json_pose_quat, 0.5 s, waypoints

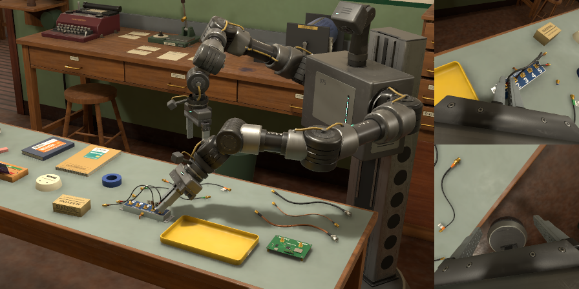R 577 -123 81, 0 0 -100, 0 -100 0, 110. L 818 162 40, 73 -8 -68, -11 -99 -1, 7. Camera 1330 1506 849, -41 -82 -40, -90 45 2
{"right": {"position": [0.577, -0.123, 0.081], "rotation": [0.000, 1.000, 0.000, -0.001], "gripper": 0.110}, "left": {"position": [0.818, 0.162, 0.040], "rotation": [0.019, 0.914, -0.053, 0.401], "gripper": 0.007}}

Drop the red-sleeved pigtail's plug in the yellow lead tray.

{"right": {"position": [0.576, -0.123, 0.082], "rotation": [0.000, 1.000, 0.000, 0.000]}, "left": {"position": [0.817, 0.162, 0.040], "rotation": [0.061, 0.907, -0.135, 0.395], "gripper": 0.022}}
